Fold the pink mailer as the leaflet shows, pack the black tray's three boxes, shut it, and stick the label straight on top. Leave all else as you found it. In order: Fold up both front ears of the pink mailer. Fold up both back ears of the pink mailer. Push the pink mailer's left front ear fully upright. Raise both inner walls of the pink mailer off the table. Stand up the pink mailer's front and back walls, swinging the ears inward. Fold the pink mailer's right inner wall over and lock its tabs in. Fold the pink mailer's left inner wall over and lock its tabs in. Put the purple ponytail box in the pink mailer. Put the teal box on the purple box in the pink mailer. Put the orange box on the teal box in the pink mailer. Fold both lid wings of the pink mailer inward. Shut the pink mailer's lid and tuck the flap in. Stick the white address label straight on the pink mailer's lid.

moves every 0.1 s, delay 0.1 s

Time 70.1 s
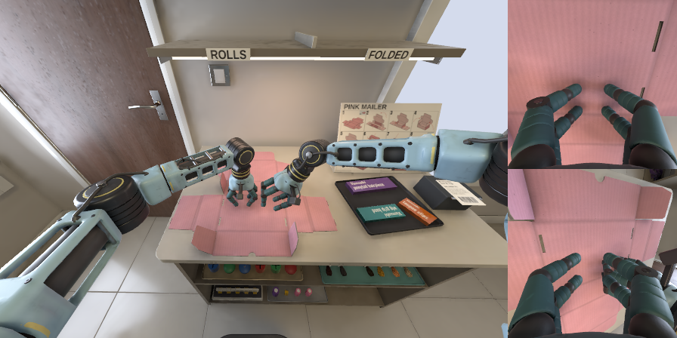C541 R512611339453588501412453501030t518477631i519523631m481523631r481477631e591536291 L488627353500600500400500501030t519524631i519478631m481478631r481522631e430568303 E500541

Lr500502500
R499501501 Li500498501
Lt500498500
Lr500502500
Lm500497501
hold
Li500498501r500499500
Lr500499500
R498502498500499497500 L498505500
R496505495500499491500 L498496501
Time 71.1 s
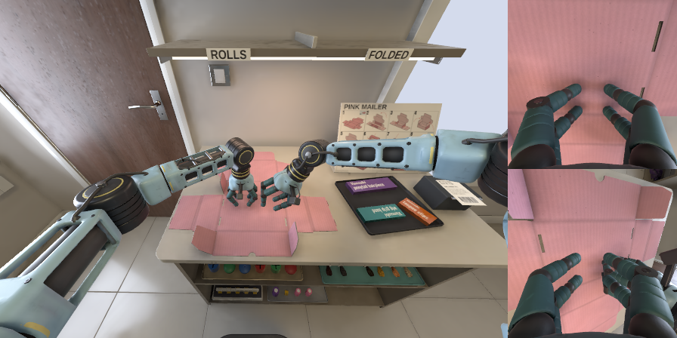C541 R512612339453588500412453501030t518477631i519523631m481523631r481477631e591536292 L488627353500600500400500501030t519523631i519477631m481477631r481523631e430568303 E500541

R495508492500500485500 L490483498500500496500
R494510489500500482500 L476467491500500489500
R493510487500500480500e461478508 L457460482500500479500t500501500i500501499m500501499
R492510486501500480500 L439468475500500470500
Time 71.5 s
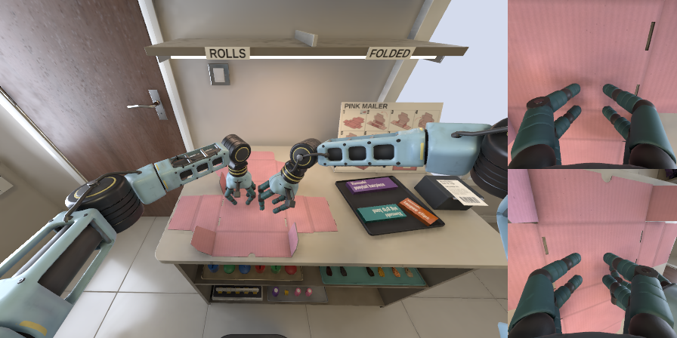C541 R510614335467594500406467501030t518477631i519523631m481523631r481477631e582530292 L484621351506600500400506501030t519522631i519475632m481475632r481523631e419567299 E500541

R493511487501500480500 L427481472500500465500
R493513488501500480500 L421492470500500464500
R495516490500500482500 L422500465499500467500e424506424
R496521492500500486500 L427506458499500471500
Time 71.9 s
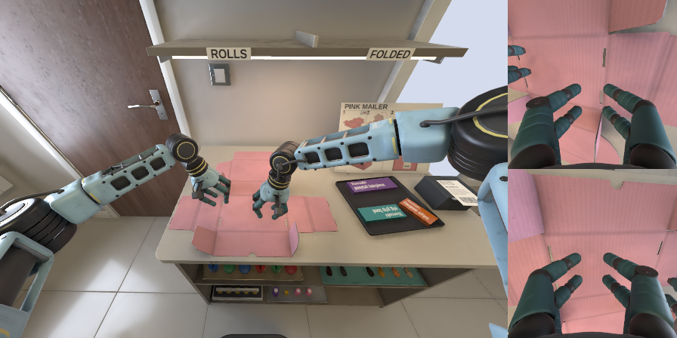C541 R509619332489599500401489500030t518477631i519523631m481523631r481477631e569525295 L463615343542591500409542501030t519523631i519477631m481477631r481523631e390571279 E500541

R498522494500500490500 L443510448500500477500
R500521496 L467512437500500483500
R501517497 L498512437500500489500
R501513498 L530509447
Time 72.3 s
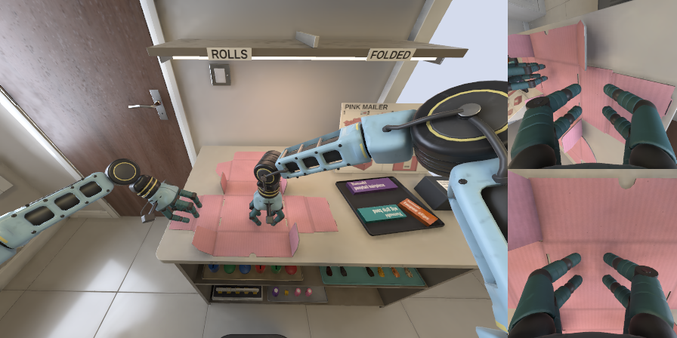C541 R509626330500600500400500500030t518477631i519523631m481523631r481477631e562527297 L447618326564577500423564501030t519523631i519477631m481477631r481523631e376567256 E500541

R501509499 L546500463
R501506500 L546487480499500498500
L539479491
L537477498
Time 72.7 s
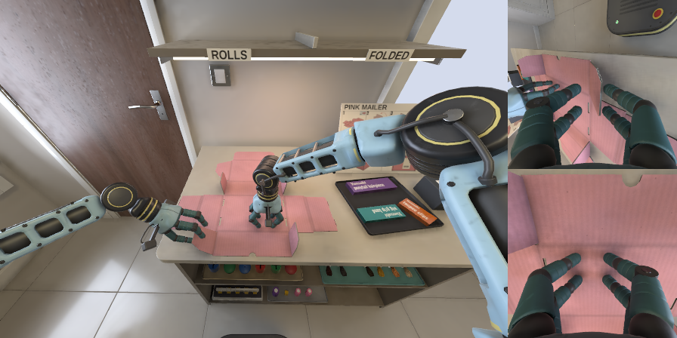C541 R508627331500600500400500500030t518477631i519523631m481523631r481477631e561528298 L459618315566575500425566500030t519523631i519477631m481477631r481523631e375568257 E500541

L538482499
L541489500e514511527
L543497500e516512528
L542506500e518515527
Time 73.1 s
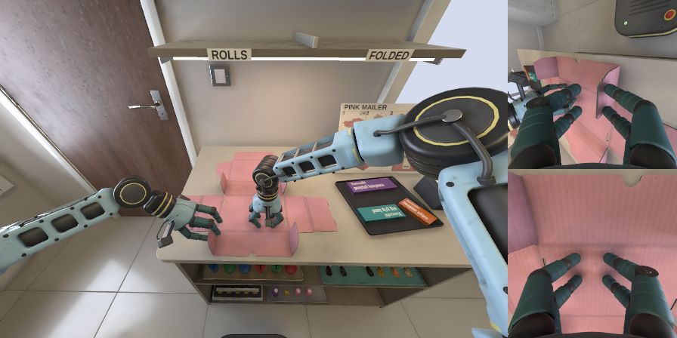C541 R508627331501600500400501500030t519477631i519523631m481523631r481477631e562528298 L471612315567575500425567500031t519524631i519477631m481477631r481523631e379571265 E500541

Rr500501500 L538516500e518517523
Rt500501500 L532525500e517517519
Ri500501501m500501501 L524527500
L515524499
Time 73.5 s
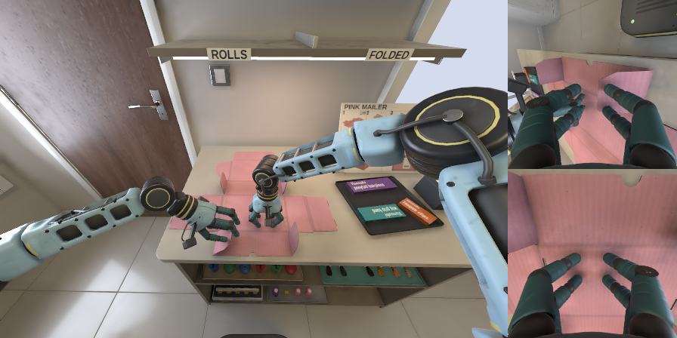C541 R508627331501600500400501500030t519477631i519523631m481523631r481477631e561528298 L483617315567574500426567500030t519523631i519477631m481477631r481523631e385576272 E500541

L504506502
L494477506
R502502500 L484455515
R502495500m500502501 L475446524
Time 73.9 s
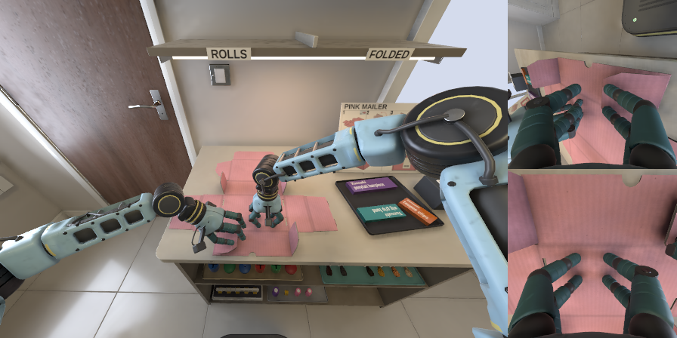C541 R508627331500600500400500500030t519477631i519523631m481523631r481477631e562528298 L484617316567574500426567500030t519523631i519477631m481477631r481523631e385575272 E500541

R510483505500501504500i500502500m500502500 L465455531
R525468514500501510500i500501500m500501500 L454469535
R546461519500500519500t500499500i500500499m500499500 L446485534
R565467518500500527500i500499500m500499500e603523472 L441498532
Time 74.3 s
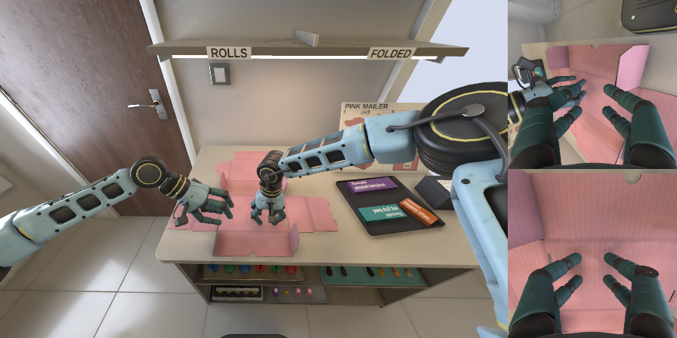C541 R512621333494600500400494501030t519478631i519524631m481524631r481477631e573525294 L472604325567574500426567500030t519523631i519477631m481477631r481523631e383570270 E500541

R579477516500500531500e612545460 L438508529
R588486514500500533500e601554450 L435515527
R592494512501500531500 L433520522
R591500509501500528500 L432524518
